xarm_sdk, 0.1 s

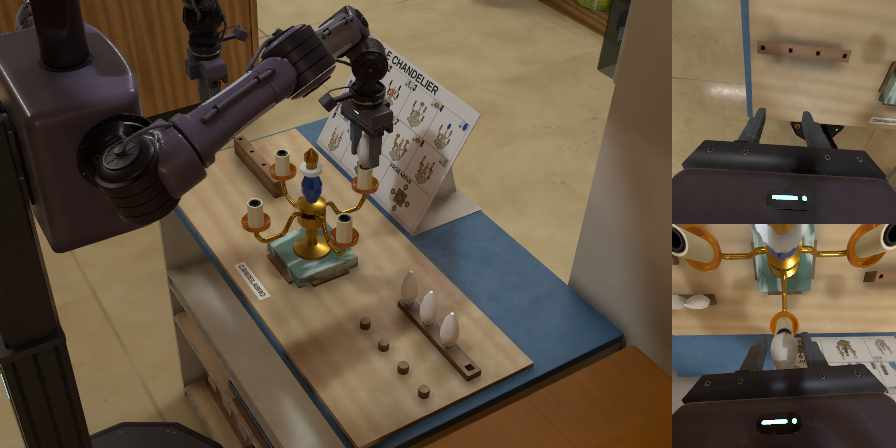R 595 -2 1033, 0 -1 -100, -7 100 -1, 48. L 420 364 1010, 0 0 -100, 1 -100 0, 52. Base. Camera -199 -1228 2022, 40 67 -62, 86 -50 1
right.set_servo_cartesian([594.9, -1.8, 1032.6, -179.6, -0.3, -175.8])
right.set_gripper_position(374)
left.set_servo_cartesian([420.3, 363.5, 1009.9, 180.0, 0.1, 0.5])
left.set_gripper_position(401)
base.move(0.0, 0.0, 0.0)

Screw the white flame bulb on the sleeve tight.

right.set_servo_cartesian([594.9, -1.5, 1031.9, -179.5, -0.3, -175.8])
right.set_gripper_position(328)
left.set_servo_cartesian([420.1, 363.8, 1009.8, 180.0, 0.1, 0.5])
